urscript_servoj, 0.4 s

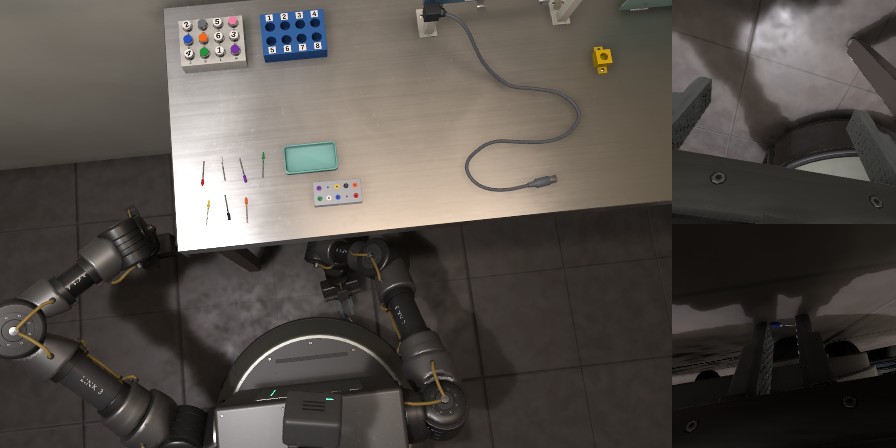R joints 63 -6 -131 58 -73 38 143, 291 -110 15, -76 -13 -64, 17 -99 0, 20. L joints 127 42 -127 114 -71 24 161, 464 331 388, -7 -1 -100, 8 -100 0, 110. Torso joints 85. Camera 271 -53 1744, 17 -3 -99, -11 -99 1
servoj([1.1046, -0.0963, -2.2819, 1.0050, -1.2729, 0.6646, 2.4872]) # right
rq_move(209) # right
servoj([2.2182, 0.7401, -2.2198, 1.9929, -1.2423, 0.4185, 2.8021]) # left
rq_move(0) # left
set_torso([0.085])

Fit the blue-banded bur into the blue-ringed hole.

servoj([1.1104, -0.0777, -2.2870, 1.0106, -1.2747, 0.6620, 2.4701]) # right
